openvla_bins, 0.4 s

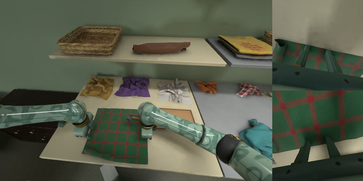R 49 235 575, 0 70 72, 5 -72 70, 40. L -250 227 582, 1 69 72, 4 -72 69, 43. Base. Head 6 46. Camera 1409, 0 -70 -72

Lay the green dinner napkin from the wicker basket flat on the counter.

128 129 128 128 128 128 80 128 129 129 128 128 128 76 128 128 128 128 128
